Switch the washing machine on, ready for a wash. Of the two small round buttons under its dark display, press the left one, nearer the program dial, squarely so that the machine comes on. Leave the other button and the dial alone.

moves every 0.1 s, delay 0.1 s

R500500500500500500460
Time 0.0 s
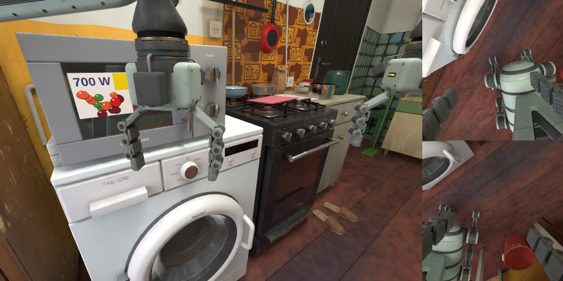C522 R590535331500600500598500478116e621488253 L486537312500600500598500478116e402489302

R497502502503498501460
R493504506507496502460
R490507509510494504500
R487510511513492505460
R485511512515491506460
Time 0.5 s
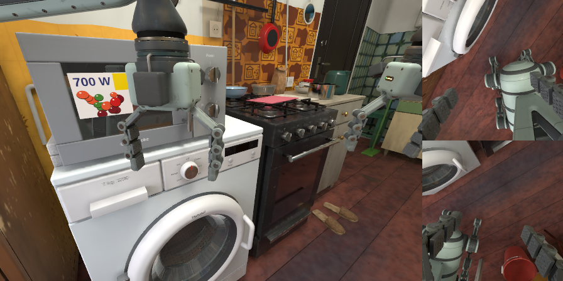C522 R586538335494599514599507487087e625492250 L486537312500600500598500478116e402489302

R483511513515491506460
R482512514516491506460
R481513514516492506460
R480514514516492506460e510515490
R479514515517491506471e509515491
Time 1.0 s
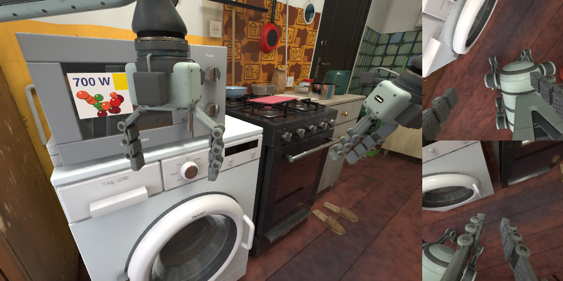C522 R574546343478587543598520511007e631500245 L486537312500600500598500478116e402489302

R479514514517492506500
R480515513516492506500
R479515513516492506500
R479514513517492507500
R479514513517492507500
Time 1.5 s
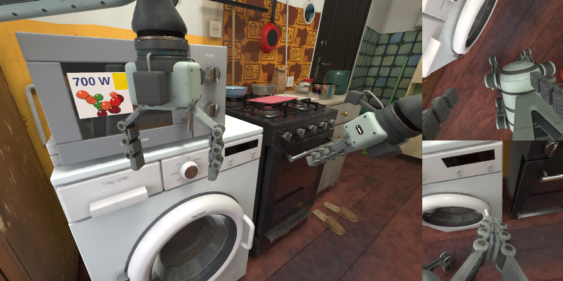C522 R563553350462569562592524530000e635510242 L486537312500600500598500478116e402489302

R479514512517493506500
R479513511517493506500
R479512510516492506500e501514506
R480512510516492506500e499515510
R480511510517492506500e500522510
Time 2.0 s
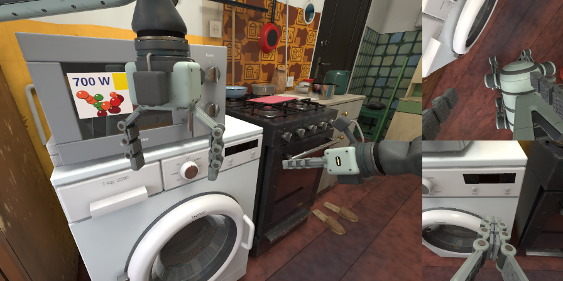C522 R552560356446542573584521550000e636519245 L486537312500600500598500478116e402489302

R480510508516493506500
R480509507515493505500
R481508506514495504500
R483507505512497503500
R484506504511499502500
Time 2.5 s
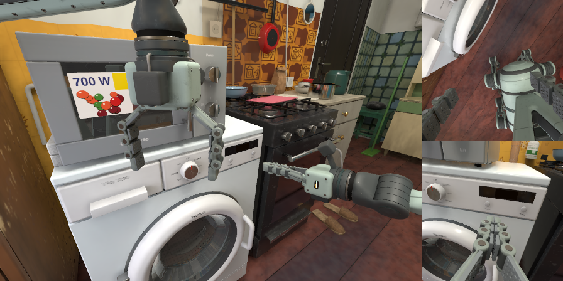C522 R540564360435517574576512564000e634543250 L486537312500600500598500478116e402489302

R483505504511502501500
R483505503510504501500
R484504502508506501500
R484503501507508501500
R487503501506508501500
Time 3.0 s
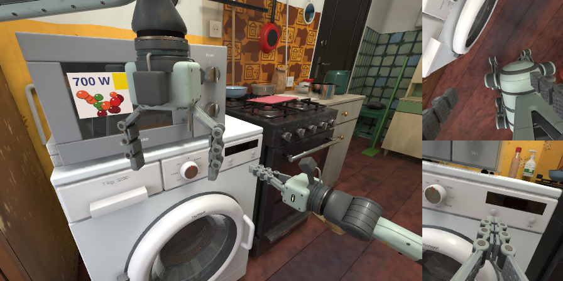C522 R531566361441503580581502559000e622577248 L486537312500600500598500478116e402489302

R491501501504507500500
R496500500502505500500
hold
hold
hold
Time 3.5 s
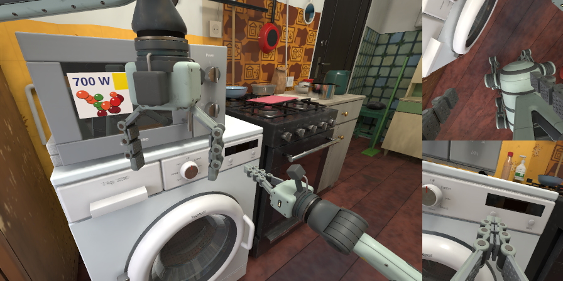C522 R529567361447500585585500553000e615588247 L486537312500600500598500478116e402489302

hold
R496503507
R492506516e488506512
R489507522e483506518
R487507525499500500500e483504521
R487506524
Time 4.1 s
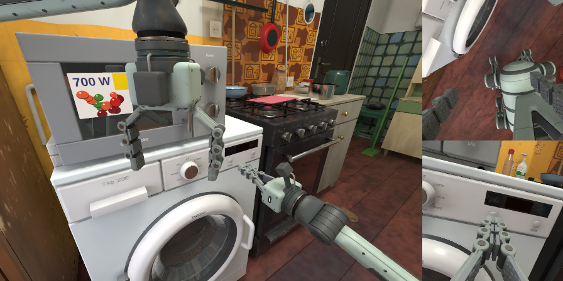C522 R524570371447500585585500553000e608590254 L486537312500600500598500478116e402489302

R489504520
R492501514
R494500509
R496500507
R497501506
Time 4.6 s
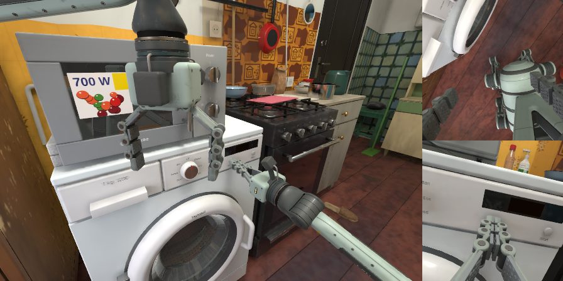C522 R520571378447500585585500553000e603590261 L486537312500600500598500478116e402489302

R497500504
R497500503
hold
hold
R501500497
R506500489500500500540
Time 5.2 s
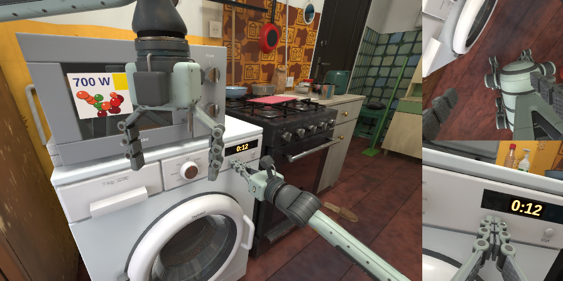C522 R520571377447501585585500553000e603590261 L486537312500600500598500478116e402489302

R513499480500500500540
R518500473500500500540
R520500468500500500540
R522500465501500500540
R522499465501499500540
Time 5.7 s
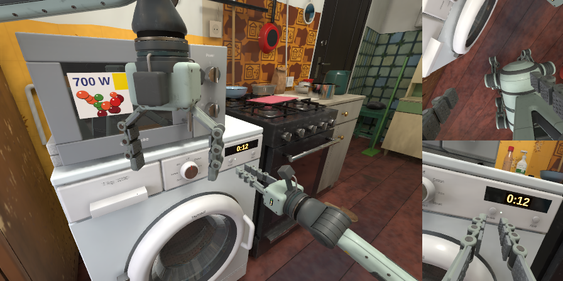C522 R529571363447500585585500553037e613590246 L486537312500600500598500478116e402489302

R520500467500499500540
R517500473500500500540
R513499479500500500540
R509500485500500500540
R506500490501500501540
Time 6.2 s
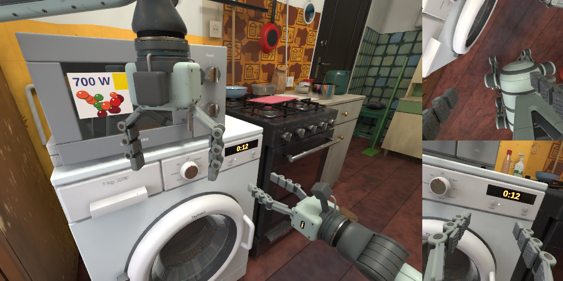C522 R538571349447501585585500553096e622586231 L486537312500600500598500478116e402489302

R503500495
R501499498500500500500
R500500500
hold
hold
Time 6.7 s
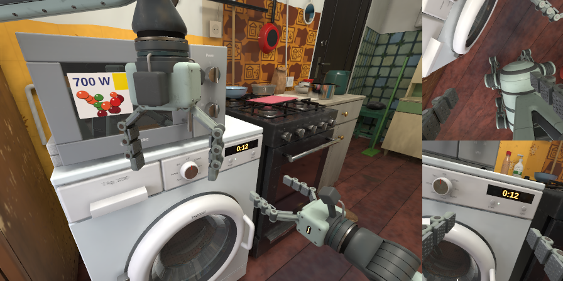C522 R539571348447500585585500553115e622586229 L486537312500600500598500478116e402489302

hold
hold
hold
hold
hold
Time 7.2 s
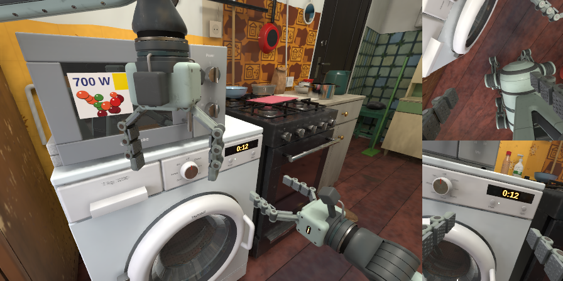C522 R539571348447500585585500553115e622586229 L486537312500600500598500478116e402489302

hold
hold
hold
hold
hold
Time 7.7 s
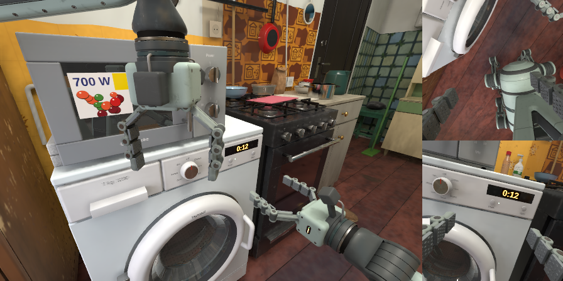C522 R539571348447500585585500553115e622586229 L486537312500600500598500478116e402489302

done
